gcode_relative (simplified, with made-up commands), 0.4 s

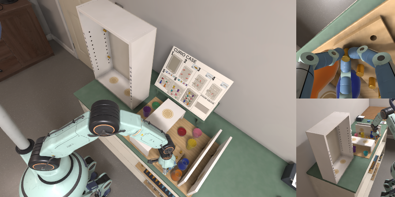R 353 -426 44, -4 -28 -96, 93 34 -14, 7, tips 0 -11 145, 11 7 145, -10 6 146. Base. Camera 57 -450 1071, 46 34 -82, 67 -74 7

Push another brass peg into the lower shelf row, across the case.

G91 G1 X0.0 Y0.2 Z12.2 A0.0 B0.0 C0.0 S21.0
